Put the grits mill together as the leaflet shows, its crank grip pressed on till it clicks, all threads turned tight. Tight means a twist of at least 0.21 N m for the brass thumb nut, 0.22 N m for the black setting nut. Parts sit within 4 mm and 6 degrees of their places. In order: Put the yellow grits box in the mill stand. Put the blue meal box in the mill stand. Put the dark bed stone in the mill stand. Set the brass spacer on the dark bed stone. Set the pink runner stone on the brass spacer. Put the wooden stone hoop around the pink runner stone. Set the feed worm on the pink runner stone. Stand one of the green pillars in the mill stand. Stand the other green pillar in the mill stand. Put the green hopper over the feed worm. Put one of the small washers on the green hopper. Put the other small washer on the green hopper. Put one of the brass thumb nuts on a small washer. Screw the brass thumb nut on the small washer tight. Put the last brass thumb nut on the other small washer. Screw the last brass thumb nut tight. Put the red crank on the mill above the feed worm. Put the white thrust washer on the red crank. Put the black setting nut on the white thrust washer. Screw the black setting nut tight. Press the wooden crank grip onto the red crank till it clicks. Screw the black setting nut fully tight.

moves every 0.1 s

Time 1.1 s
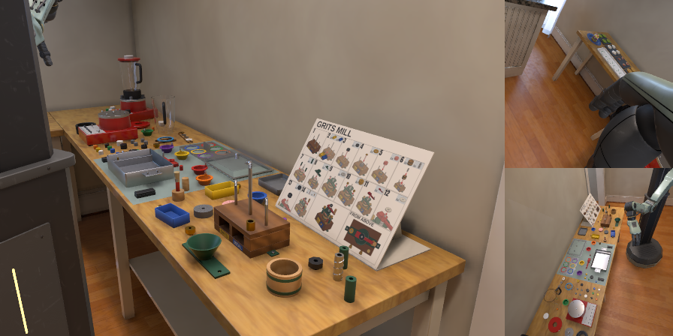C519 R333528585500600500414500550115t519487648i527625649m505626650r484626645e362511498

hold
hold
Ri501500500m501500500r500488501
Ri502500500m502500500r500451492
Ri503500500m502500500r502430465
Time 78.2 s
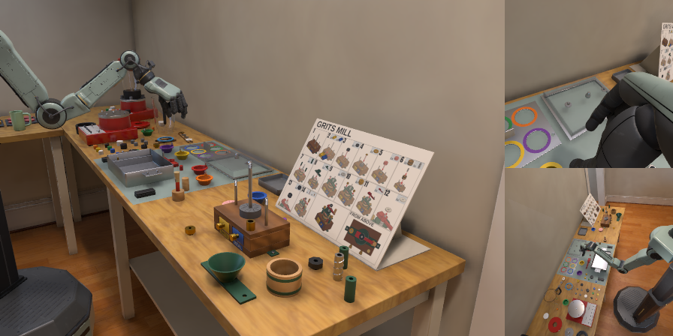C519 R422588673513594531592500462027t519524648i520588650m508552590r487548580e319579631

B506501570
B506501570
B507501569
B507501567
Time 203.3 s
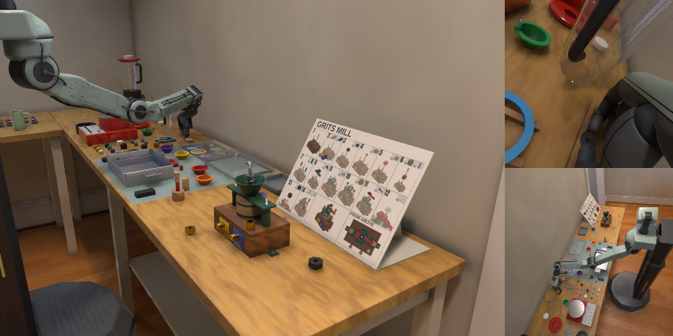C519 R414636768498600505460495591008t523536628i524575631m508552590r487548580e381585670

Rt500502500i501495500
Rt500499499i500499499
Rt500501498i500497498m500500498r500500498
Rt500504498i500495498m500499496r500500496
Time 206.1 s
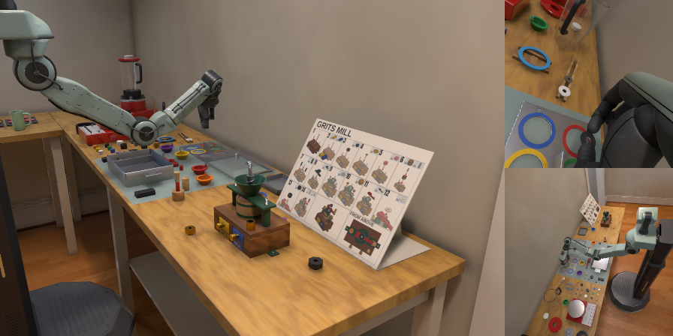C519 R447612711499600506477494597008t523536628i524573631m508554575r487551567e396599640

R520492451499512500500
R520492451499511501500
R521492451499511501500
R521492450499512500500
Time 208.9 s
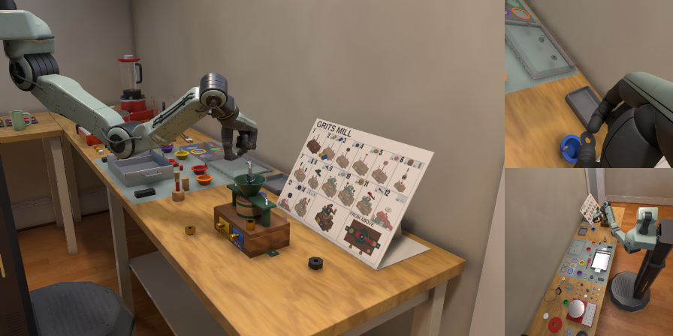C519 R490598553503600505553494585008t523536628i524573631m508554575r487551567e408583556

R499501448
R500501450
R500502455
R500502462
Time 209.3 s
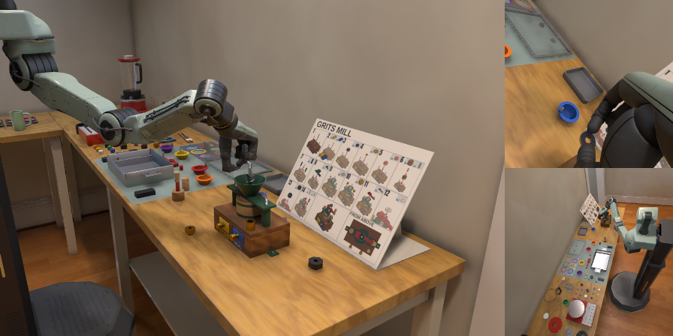C519 R490599531502600505553494585008t523536628i524573631m508554575r487551567e408569544

R500505474
R500508486
R500506494
R500502499
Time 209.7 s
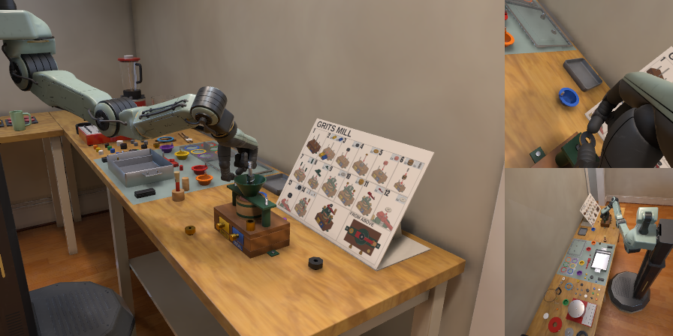C519 R490602523503600505553495585008t523536628i524573631m508554575r487551567e407563540

hold
hold
hold
hold
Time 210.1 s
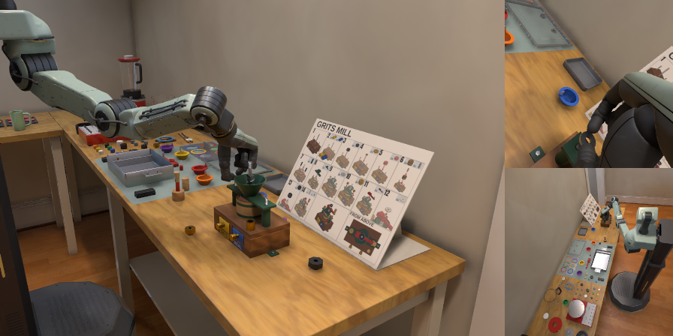C519 R490602524503600504553495585008t523536628i524573631m508554575r487551567e407564541

R500502501499501499500
R501503501
R501504501499500499500
R500504500
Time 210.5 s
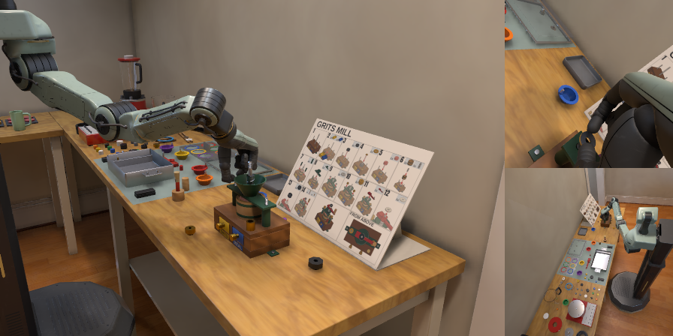C519 R490603524504600503554495584008t523536628i524573631m508554575r487551567e407566541

R499505500
R500505500
R500503500
hold
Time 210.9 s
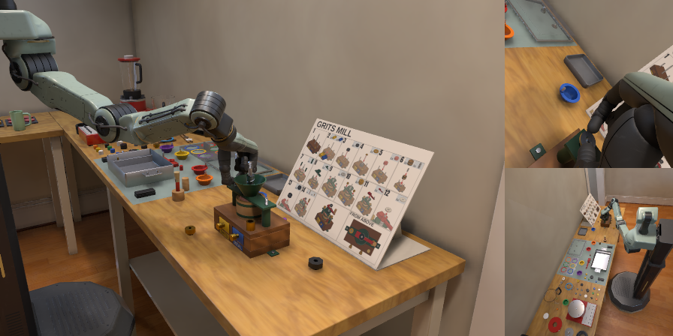C519 R490605524504600503554495584008t523536628i524573631m508554575r487551567e407567541

hold
hold
R501501500
hold
R500501500
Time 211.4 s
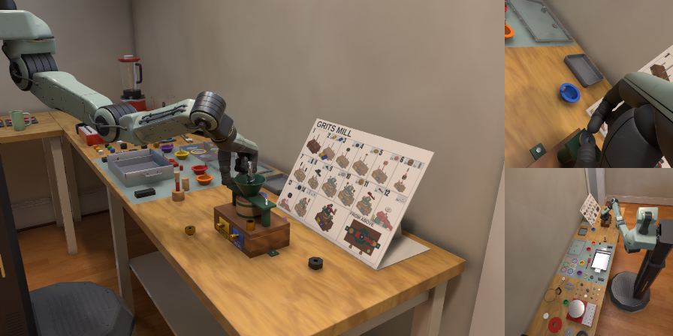C519 R490605524504600503554495584008t523536628i524573631m508554575r487551567e407567541

hold
hold
hold
Rt500502499i501497499
Rt500500499i500499500
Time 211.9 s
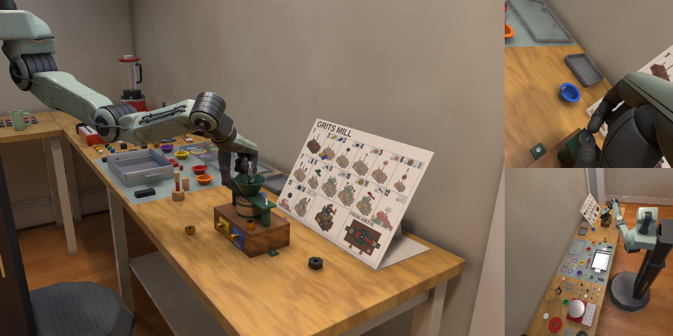C519 R490606524504600503554495584008t523536628i524573631m508554575r487551567e407567541

Rt500499500i500501500
hold
Rt500498501i500502500
Rt500495500i499506500m500499506r500498505
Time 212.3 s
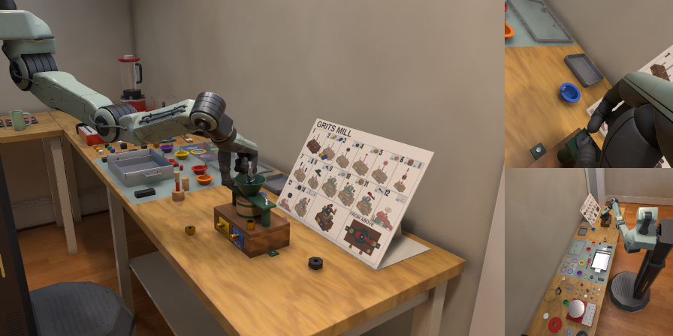C519 R490606524504600503554495584010t523535629i524574631m508554575r487551567e407567541

Ri499507500m500499507r500499506
Rt500498500m500501508r500500508
Rm500500507r500499507
Rm500499506
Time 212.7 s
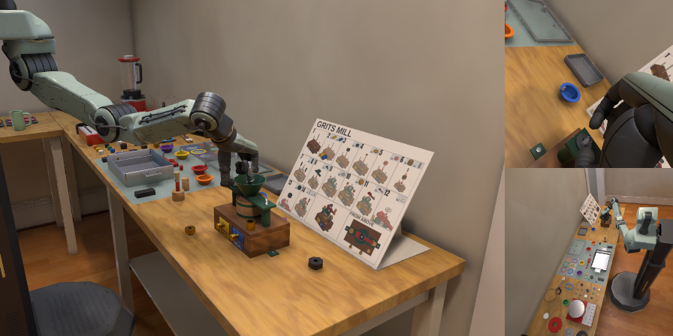C519 R490606524504600503554495584017t523531629i523581631m508553585r487550576e407567541

Rm500499504r500498504
Rm500500502
R500495502r500500503
R500485505500500501500m500500501r500500502
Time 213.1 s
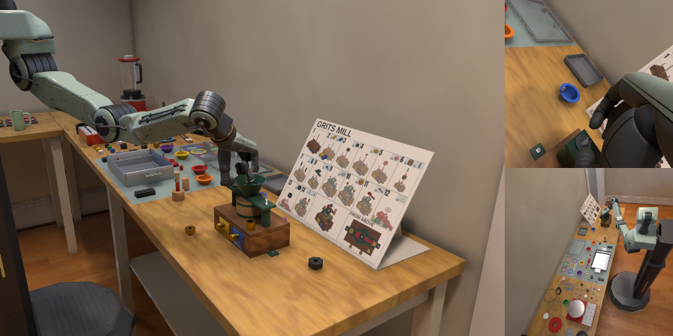C519 R490605524505600503554495584016t523531629i523581631m508552589r487548580e407567541

R502481517
R505487535500499500500r500500499
R507495549500498500500
R508496553500498500500
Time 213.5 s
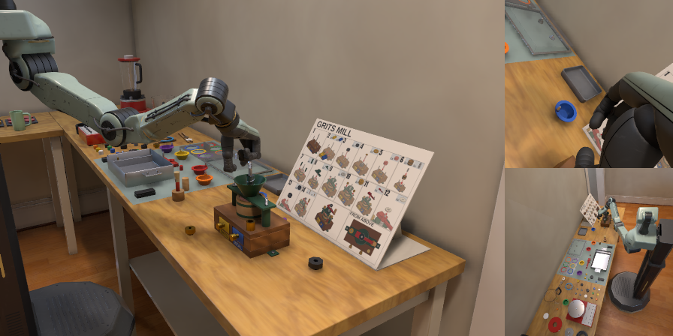C519 R492599537504600502552496585016t523531629i523581631m508552590r487548580e409573548

R508496553500498501500
R507495553501498501500
R506496553501498500500
R506497553501498500500
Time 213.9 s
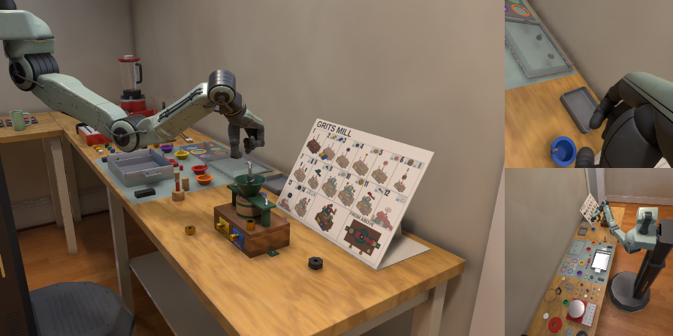C519 R495597561504600502550496586016t523531629i523581631m508552590r487548580e412580560

R504498553501498500500
R501498553500497500500
R498500553500496500500
R496501553501496500500
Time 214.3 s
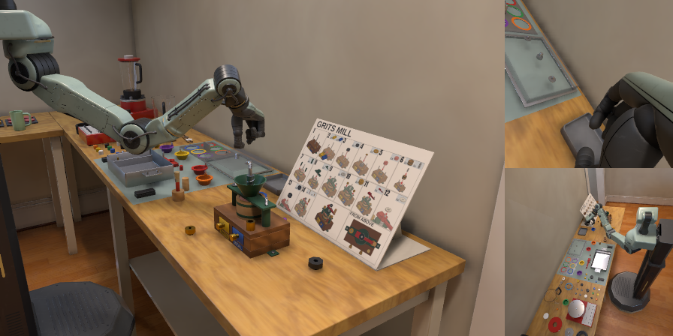C519 R495596584504600502546496589016t523531629i523581631m508552590r487548580e413585573

R493503553501496500500
R490503552501495500500
R487505552501494501500
R484506551500494501500
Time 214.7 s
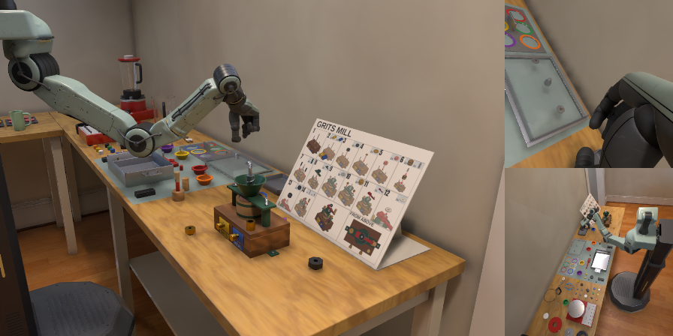C519 R491598607503600503540496592016t523531629i523581631m508552590r487548580e412592585

R483507550500494500500
R482507550501493500500
R483507550501493501500
R483508550500494501500
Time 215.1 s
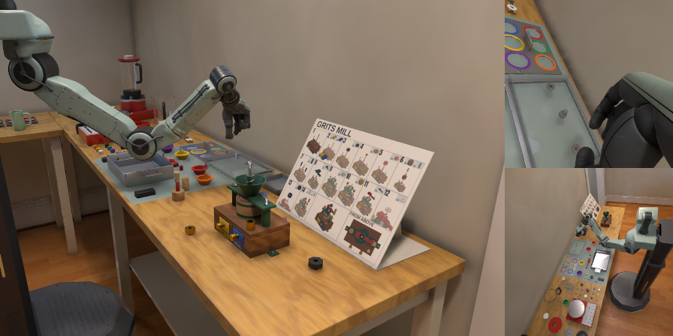C519 R483601629503600503530496595016t523531629i523581631m508552590r487548580e409598597

R482508550500494500500
R482507549501493500500
R483506549501493500500
R483507550501494501500
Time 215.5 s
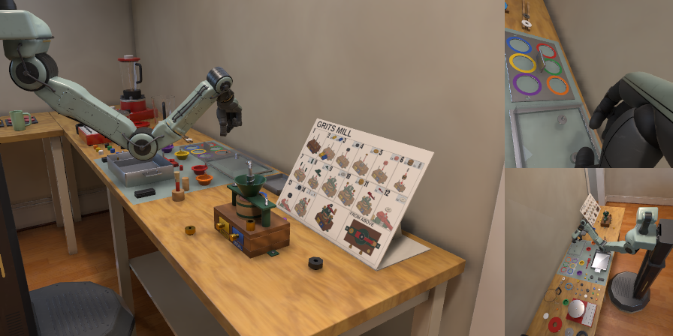C519 R475604651502600504521496598016t523531629i523581631m508552590r487548580e406601609

R482508550500494501500
R482508550500494500500
R482507550501494500500
R482507549501493500500
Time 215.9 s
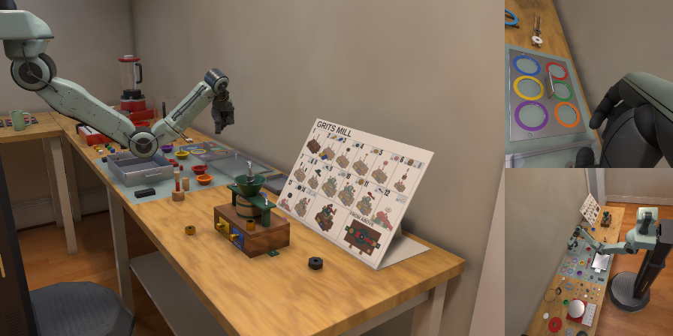C519 R467608673501600504512496599016t523531629i523581631m508552590r487548580e402603620

R482507549501493500500
R483507550501494500500
R482507550500494500500
R481507549500493500500
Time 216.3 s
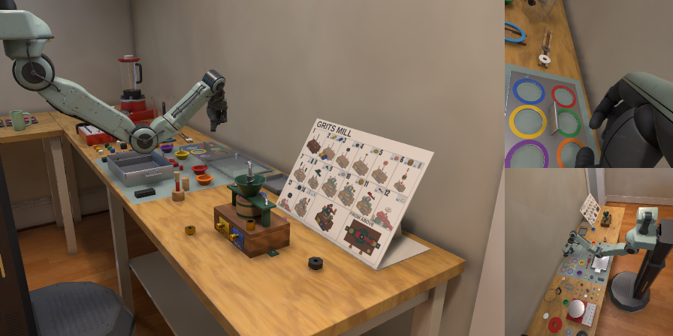C519 R459611695500600504502496600016t523531629i523581631m508552590r487548580e398602632

R480507549501493500500
R479507548501492500500
R477507547501492500500
R476507547501491500500
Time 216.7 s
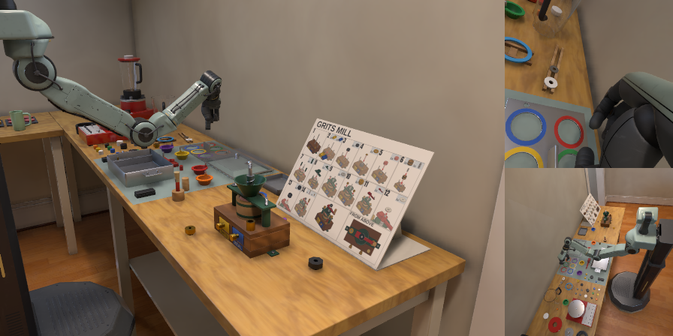C519 R449614716499600504490496599016t523531629i523581631m508552590r487548580e395599643

R475507546501491500500
R474507545501490500500
R473507545501490500500
R472506544501490500500
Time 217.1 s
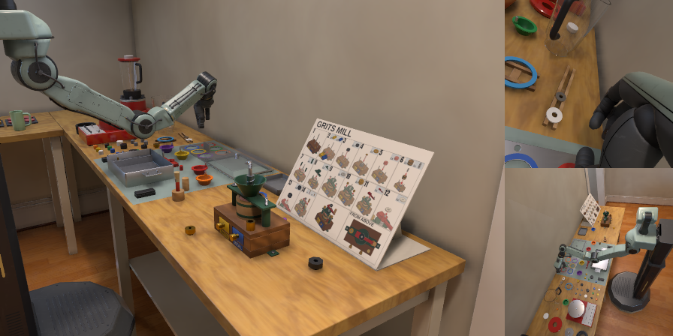C519 R437618736498600504475496597016t523531629i523581631m508552590r487548580e391594654

R474506540501490499500
R477505534501491500500
R482504527501493500500
R487503520501495500500
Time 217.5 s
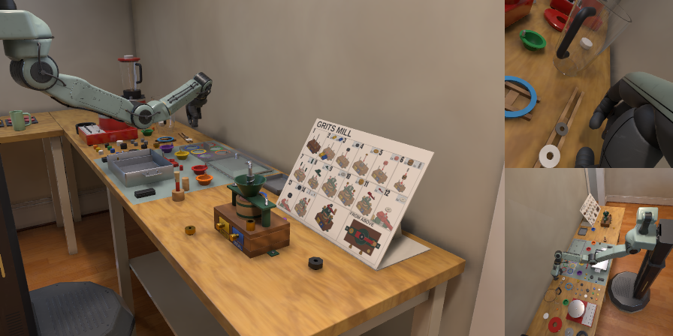C519 R427620752498600504462496592016t523531629i523581631m508552590r487548580e388587663

R492502512
hold
hold
hold
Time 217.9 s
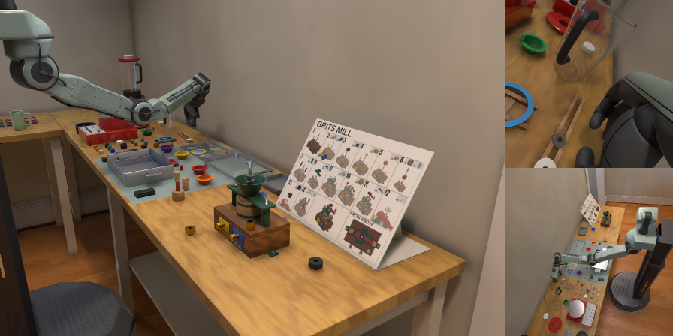C519 R425621755498600504460495592016t523531629i523581631m508552590r487548580e387585664

hold
R496507501500499500500
R492515502
R489521502
